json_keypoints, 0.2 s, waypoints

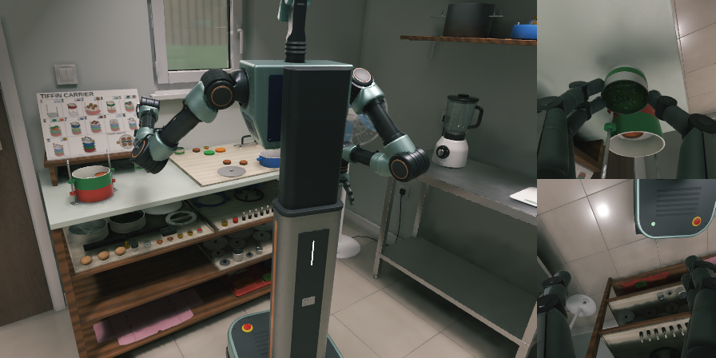R 161 -267 794, 0 0 -100, 0 100 0, 126, tips 0 -75 146, 12 74 147, -12 74 147. L 472 485 942, 5 23 -97, -97 23 0, 46, tips 0 32 145, 12 -32 147, -12 -31 146. Base. Camera -1046 468 1465, 87 -31 -38, -33 -95 3
{"right": {"points": [161.5, -267.5, 914.2, 161.3, -340.5, 794.2, 161.3, -194.4, 794.2], "thumb": [0.0, -74.9, 145.6], "index": [11.5, 73.7, 146.7], "middle": [-11.5, 73.7, 146.7]}, "left": {"points": [466.3, 457.3, 1058.6, 440.1, 492.3, 942.1, 504.4, 477.0, 941.8], "thumb": [0.0, 31.5, 144.8], "index": [11.5, -32.2, 146.5], "middle": [-11.5, -31.2, 146.5]}, "base": [0.0, 0.0, 0.000]}

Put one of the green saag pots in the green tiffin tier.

{"right": {"points": [161.5, -267.6, 914.2, 161.3, -340.6, 794.1, 161.3, -194.5, 794.2], "index": [11.5, 73.6, 146.8], "middle": [-11.5, 73.6, 146.8]}, "left": {"points": [463.3, 518.4, 1066.3, 434.5, 543.7, 949.7, 485.2, 550.0, 949.7], "thumb": [0.0, 13.4, 139.8], "index": [11.5, -16.2, 143.2], "middle": [-11.5, -16.2, 143.4]}, "base": [-0.1, 0.1, 0.000]}
